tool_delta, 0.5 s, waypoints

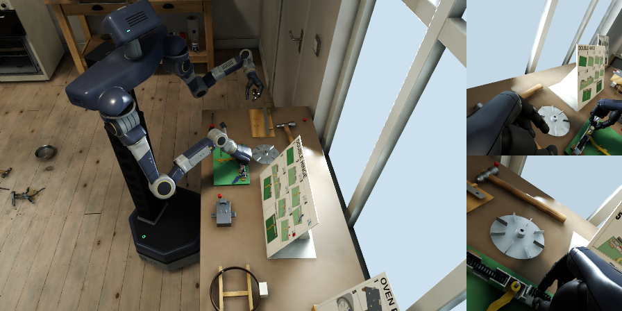R 44 1177 1044, 0 99 13, 100 0 6, 2, tips 15 34 124, 16 58 125, 7 45 63, -10 42 56, -22 42 51. L 89 1038 1349, -37 57 -73, -89 0 45, 9, tips 15 -30 124, 15 -64 125, 7 -44 74, -10 -40 66, -22 -39 60. Base. Camera 2077, 0 74 68, 100 0 0

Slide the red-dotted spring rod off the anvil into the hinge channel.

R500500504500500501498t501510496i502490496m500500500r500499501l500500500 L500500500t500500500i500500500m500500500r500500500l500500500 B500500500
